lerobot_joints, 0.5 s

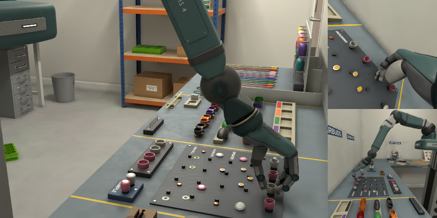R joints -28 73 81 -11 0, 619 310 829, 0 0 -100, 89 46 0, 12, tips 16 32 124, 21 59 125, 4 58 125. Torso joints 792. Camera 861 -394 1227, -56 77 -32, 81 59 1
{"j1.pos": -27.7, "j2.pos": 73.0, "j3.pos": 80.8, "j4.pos": -10.8, "j5.pos": 0.0, "grip.pos": 12, "thumb_x.pos": 15.7, "thumb_y.pos": 32.2, "thumb_z.pos": 124.2, "index_x.pos": 20.7, "index_y.pos": 59.3, "index_z.pos": 125.0, "middle_x.pos": 3.6, "middle_y.pos": 58.3, "middle_z.pos": 125.5, "t1.pos": 791.9}

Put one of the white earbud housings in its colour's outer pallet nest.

{"j1.pos": -30.1, "j2.pos": 65.3, "j3.pos": 92.7, "j4.pos": -15.0, "j5.pos": 0.2, "grip.pos": 0, "thumb_x.pos": 15.7, "thumb_y.pos": 40.2, "thumb_z.pos": 122.2, "index_x.pos": 20.3, "index_y.pos": 54.4, "index_z.pos": 123.4, "middle_x.pos": 3.9, "middle_y.pos": 54.7, "middle_z.pos": 123.9, "t1.pos": 791.8}
